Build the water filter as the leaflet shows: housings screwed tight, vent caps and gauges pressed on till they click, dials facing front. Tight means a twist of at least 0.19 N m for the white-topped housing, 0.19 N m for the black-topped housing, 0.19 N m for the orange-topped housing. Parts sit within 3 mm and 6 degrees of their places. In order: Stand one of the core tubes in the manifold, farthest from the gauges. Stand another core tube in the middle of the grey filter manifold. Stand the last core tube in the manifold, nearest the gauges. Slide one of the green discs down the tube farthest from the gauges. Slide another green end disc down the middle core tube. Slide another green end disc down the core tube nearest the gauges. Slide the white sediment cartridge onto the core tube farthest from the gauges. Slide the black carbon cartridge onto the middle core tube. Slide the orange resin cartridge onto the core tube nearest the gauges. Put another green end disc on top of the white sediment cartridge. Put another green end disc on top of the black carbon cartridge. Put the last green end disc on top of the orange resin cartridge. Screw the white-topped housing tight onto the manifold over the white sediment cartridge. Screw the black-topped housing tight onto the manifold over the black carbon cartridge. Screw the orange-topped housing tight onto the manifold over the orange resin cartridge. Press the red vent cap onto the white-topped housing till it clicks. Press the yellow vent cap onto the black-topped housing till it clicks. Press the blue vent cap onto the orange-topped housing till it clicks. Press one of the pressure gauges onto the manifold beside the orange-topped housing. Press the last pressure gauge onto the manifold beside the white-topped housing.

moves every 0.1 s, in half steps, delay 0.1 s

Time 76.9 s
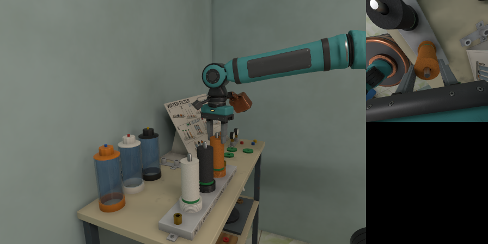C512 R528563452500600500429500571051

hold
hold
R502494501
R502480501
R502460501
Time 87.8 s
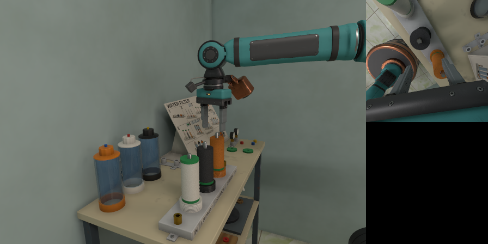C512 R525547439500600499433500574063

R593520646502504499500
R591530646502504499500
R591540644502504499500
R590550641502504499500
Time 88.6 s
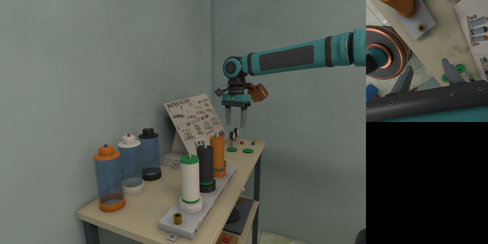C512 R555560489500600499436501577063

R582580631502504499500
R582582631
R581586628502504499500
R572592615
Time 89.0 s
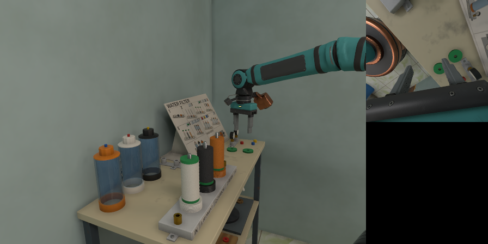C512 R568573510499600499437501578063

R557602590
R539596559502502499500
R522578531
R511552514
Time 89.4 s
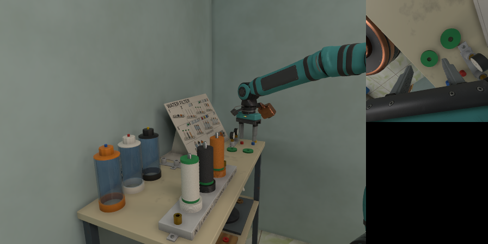C512 R576587524500600499438501579063

hold
R500510500
hold
hold
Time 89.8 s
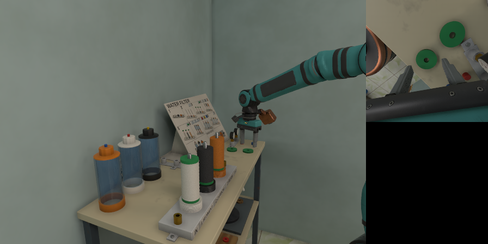C512 R578594526500600500439500579063

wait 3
R499498496
hold
R499498496
hold
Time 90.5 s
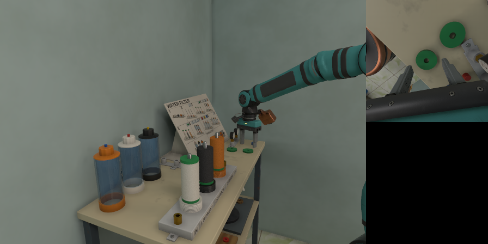C512 R577594526500600500439500579063

hold
R499514498
R499530496
R499542496
R501540496
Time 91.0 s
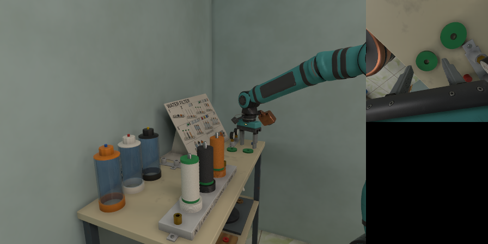C512 R577596526500600500439500579063

R501526496
R501512498502500501460
R501504498502500501460
R501498498500500500460
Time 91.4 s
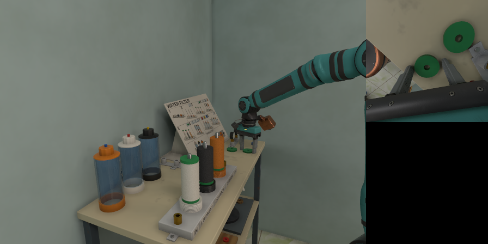C512 R577602525500600500439500579057

R501498498500500500490
R501496498500500500490
R501482498500500500490
R498460493
R488426478
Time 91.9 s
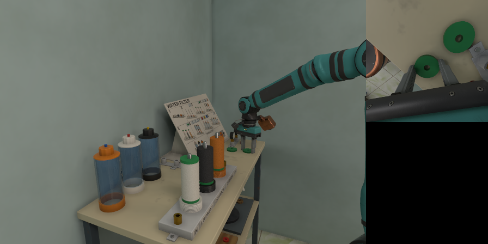C512 R577601525500600500439500579049

R475400459
R457388433
R445390411
R435400395
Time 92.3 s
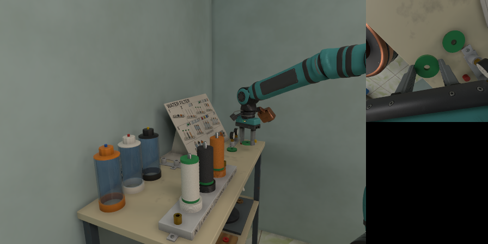C512 R574588520500600500439500579049

R429408385
R427414380
R425418378
R425422378
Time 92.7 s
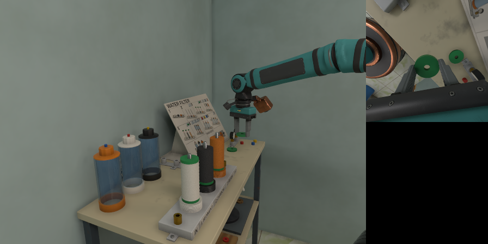C512 R563573503501600501439500579049

R424426375
R422430375
R421432372
R419440370
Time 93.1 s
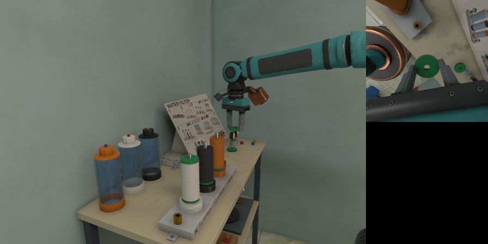C512 R551560483501600501439500579049

R419444370
R418448367
R418452367
R417456365
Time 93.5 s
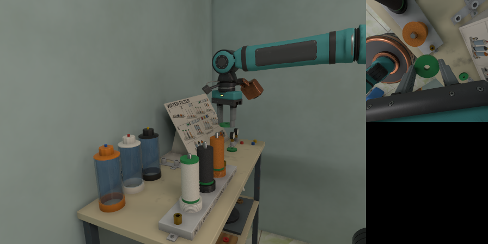C512 R538551462501600501439500579049

R419462366
R421468371
R427482380
R441508403
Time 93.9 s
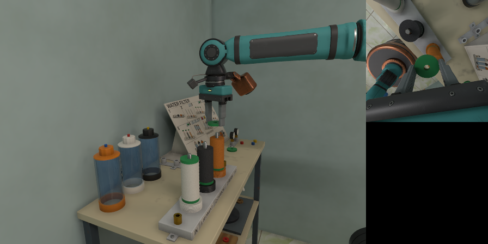C512 R523544439500600501439500579049

R456536429
R475546457
R487544480
R496530493500502500500
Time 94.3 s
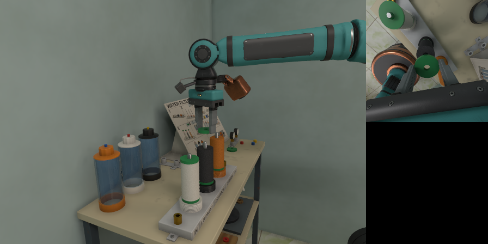C512 R516548428500600500439500579049

hold
hold
hold
hold
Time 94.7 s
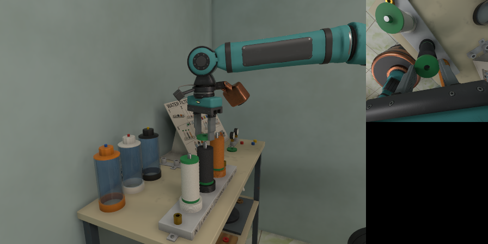C512 R515552427500600500439500579049

hold
hold
hold
R504498501
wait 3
R504500501
R504506501
R502512501
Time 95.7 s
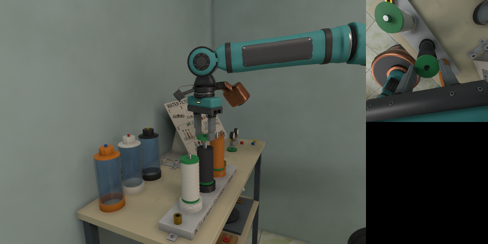C512 R515552427500600500439500580049

R502518501
R502524501
R502528499
R502528499
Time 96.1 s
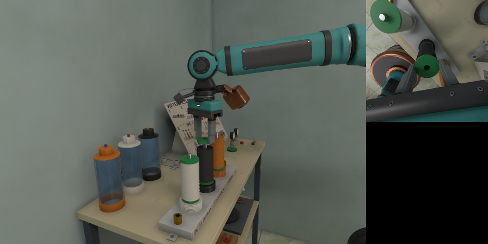C512 R515555427500600500439500579049

R502524499
R502516501
hold
hold
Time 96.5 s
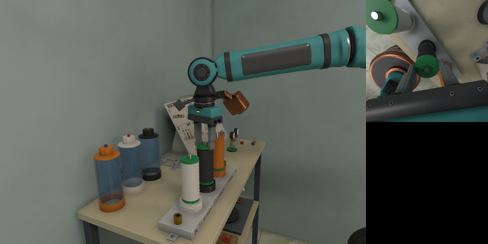C512 R515560427500600500439500579049

hold
R502498501500500500514
hold
hold
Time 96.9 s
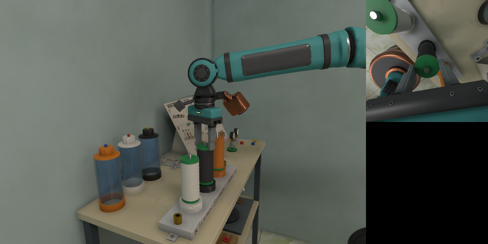C512 R515560427500600500439500579059

hold
R504488499
R504470499
R507448510
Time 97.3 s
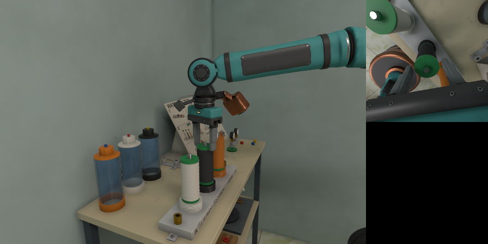C512 R515559427500600500439500579063

R514432529
R528436562500498500500
R544452598500496500500
R556478629
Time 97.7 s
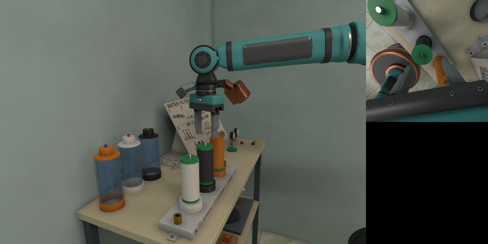C512 R518550433500600500439500579063

R563500646500496500500
R566518653
R567528653502496501500
R567536653
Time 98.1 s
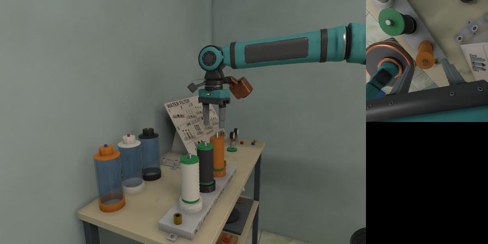C512 R527550456500600499437501578063

R567542653502496501500
R566548651
R564554650502496499500
R565560646
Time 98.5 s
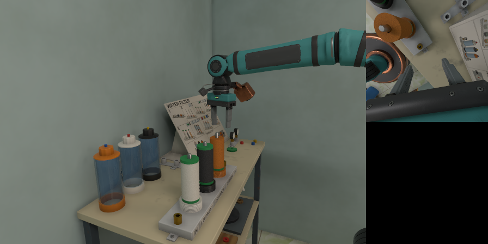C512 R537557481500600499435501576063

R563566646502496499500
R564572644
R563574641502496499500
R561578639
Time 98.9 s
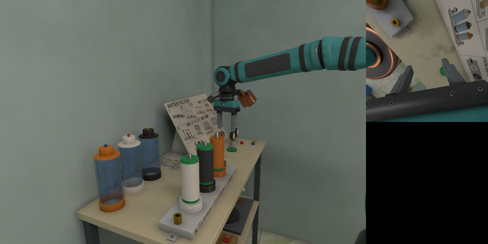C512 R547568505500600499434501575063

R560582636502496499500
R552588620
R541598593
R528594562
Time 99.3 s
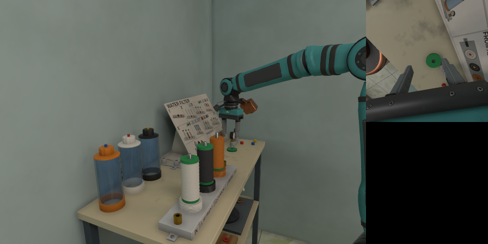C512 R556581526500600499432501574063

R515576534
R507550512
R503524503
R502510499502500501500
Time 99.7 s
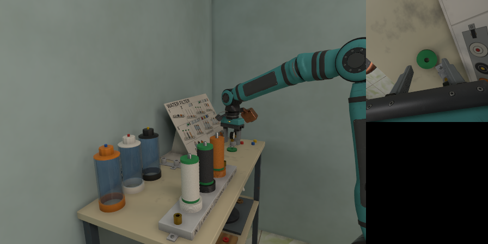C512 R559593532501600499432501574063

hold
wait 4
R499496498
R497496495
hold
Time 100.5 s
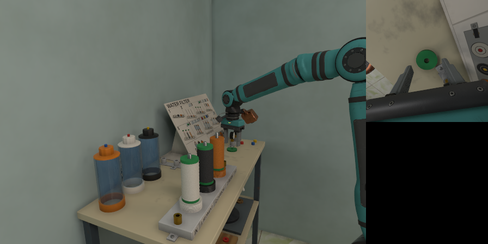C512 R559594532500600500432500574063

hold
R501498498
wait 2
R501514498
R501530498
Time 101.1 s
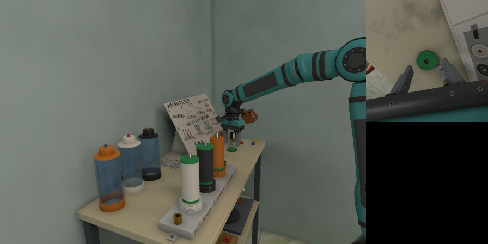C512 R558594532500600500432500573063

R501542498
R501540498
R501528498
R501512496500500500460
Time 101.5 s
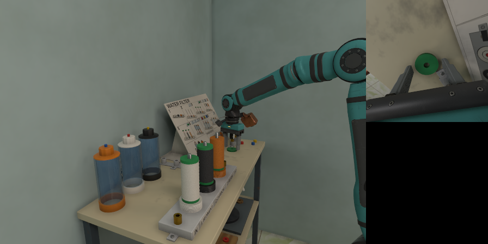C512 R558600532500600500432500573063

R501502498500500500460
R501498496500500500460
R501498498500500500490
R501496498500500500490
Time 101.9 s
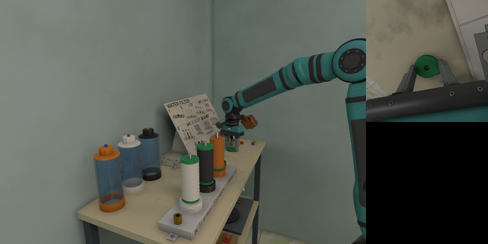C512 R558602532500600500432500573047

R501482498500500500490
R500462494
R492428477
R484402456502498501500
R473390428
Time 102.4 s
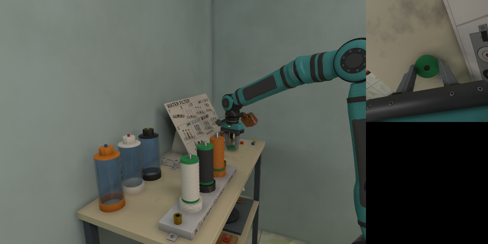C512 R558597531500600500432500574047

R464392404500498500500
R457402385
R453412376498498499500
R452418371
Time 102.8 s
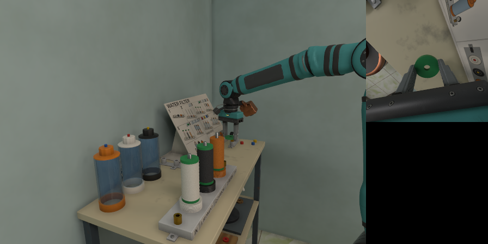C512 R553580518500600501432500573047

R451420369
R452420367498498501500
R452420367
R451420369498496501500
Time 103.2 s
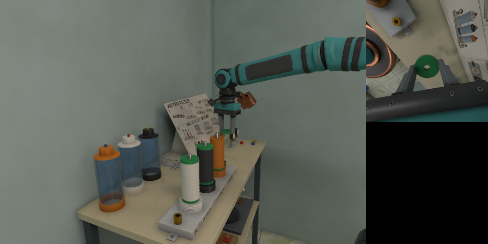C512 R545567497501600501431500572047

R451420369
R451422369
R451424369
R455434378
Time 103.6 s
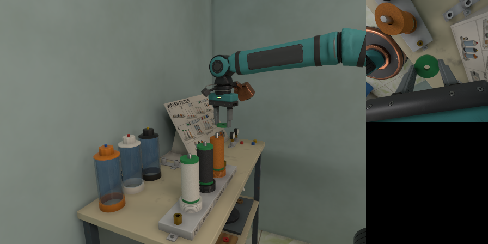C512 R537554476500600501430500571047

R459450390498498499500
R468482411
R477514435
R487536461
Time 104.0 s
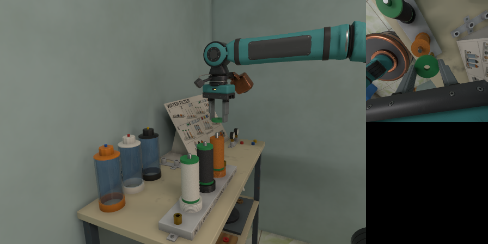C512 R530545457501600501430500571047

R494538479
R498526491
hold
hold
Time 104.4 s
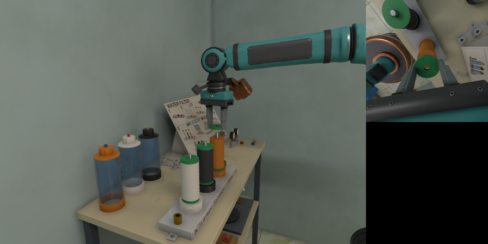C512 R528551452501600500429501571047

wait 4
R504498501
hold
hold
hold
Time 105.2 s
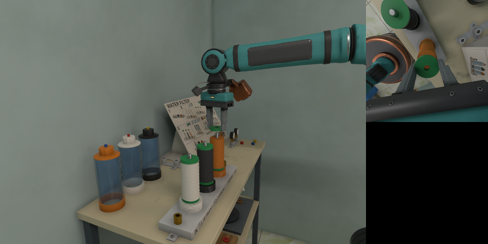C512 R529552453501600500429501571047

hold
R501502498
R501506498
R501514498
R502520501
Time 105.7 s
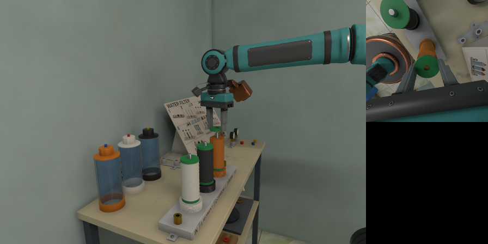C512 R528553452501600500429501571047

R502526501
R502528501
R502528499
R502524499
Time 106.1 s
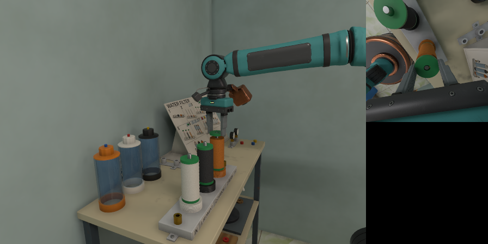C512 R528557453501600500429501571047

hold
hold
hold
hold
R502498499500500500516
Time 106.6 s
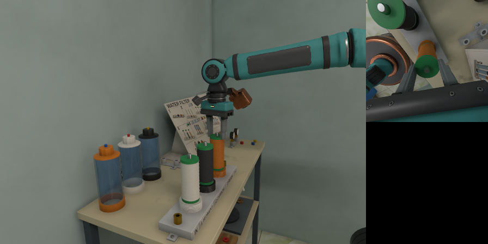C512 R528560453501600500429501571047

hold
hold
hold
R500490500
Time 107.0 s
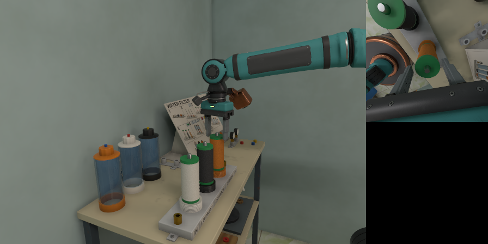C512 R528560452501600500429501571063

R500474500
R501458496502490501500
R500446485501472502500
R499450475499448502500
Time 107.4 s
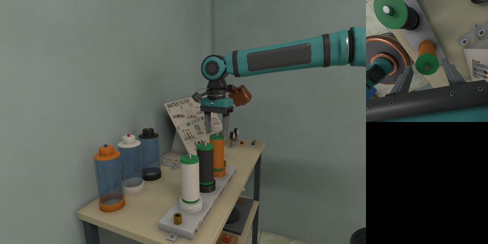C512 R528556452501600500428500569063

R496460463500424500500
R496476457500408500500
R495484453500400500500
R496488451500396500500
